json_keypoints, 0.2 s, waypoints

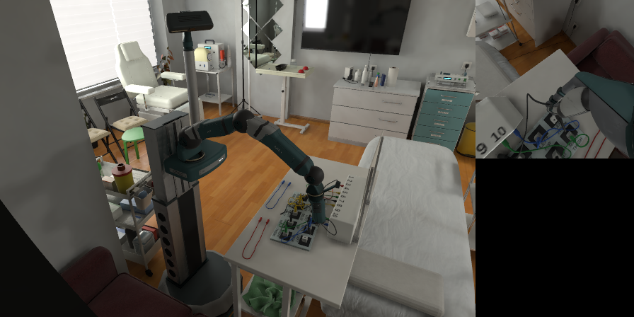R 732 57 1035, -1 59 -81, 30 -77 -56, 0, tips 14 45 124, 22 50 126, 3 44 124. Base. Camera 1026 -962 1915, -51 71 -49, 82 57 -3
{"arm": {"points": [733.3, -13.2, 1132.1, 728.9, 64.9, 1040.6, 734.9, 49.5, 1029.3], "thumb": [14.5, 44.8, 123.7], "index": [21.9, 50.1, 125.5], "middle": [3.2, 43.7, 123.9]}, "base": [0.0, 0.0, 0.000]}

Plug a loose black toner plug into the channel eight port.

{"arm": {"points": [733.1, -13.5, 1132.0, 728.9, 64.9, 1040.6, 734.9, 49.5, 1029.3], "thumb": [18.2, 69.2, 111.5], "index": [18.8, 31.5, 116.6], "middle": [5.1, 37.2, 120.2]}}
